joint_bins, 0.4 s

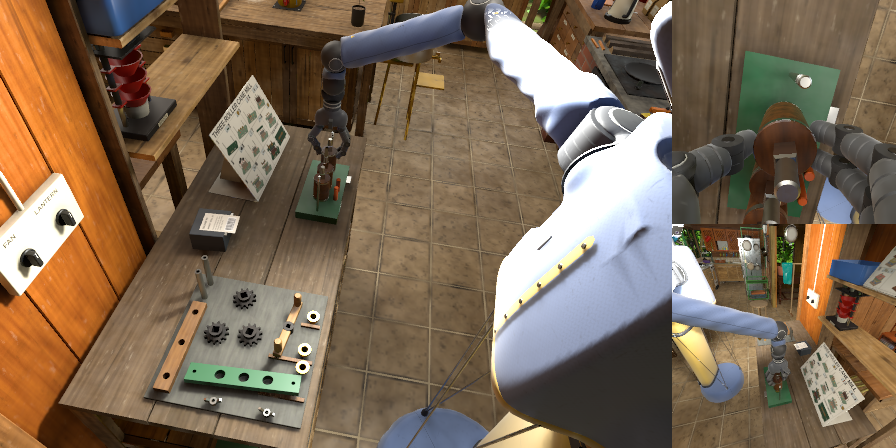R joints 100 63 -123 82 -67 8 -86, 744 -664 157, -1 2 -100, -96 -27 1, 47, tips 0 -36 176, 15 33 178, -15 35 178. Torso joints 900. Base. Camera 396 560 1116, 16 -67 -73, -95 -31 7

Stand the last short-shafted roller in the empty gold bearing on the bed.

125 126 128 127 130 126 129 55 128 128 128 128 128 128 128 128 128 128 128 128 128
